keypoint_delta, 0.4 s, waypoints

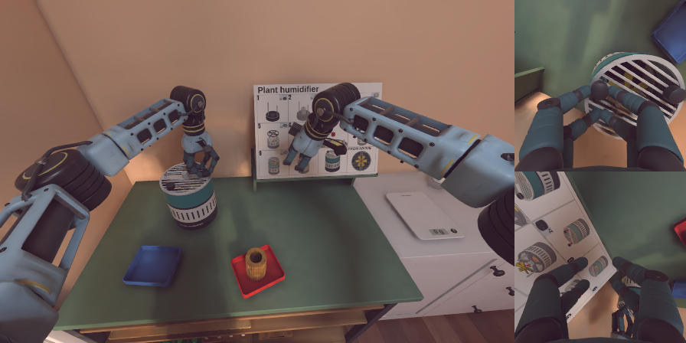R 109 339 483, -20 88 44, -39 34 -86, 32, tips 19 -24 131, 19 24 131, -19 24 131, -19 -24 131. L -178 407 519, 0 100 0, -82 0 -57, 19, tips 18 17 131, 19 -19 131, -19 -6 128, -19 6 128. Base. Head 16 39. Camera 1424, 0 63 78, 100 0 0

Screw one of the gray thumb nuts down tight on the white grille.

R500500500i500500500m500499500r500500500 L511500502508500524492500477t500490496i500517494m500506497r500493497 B500500500
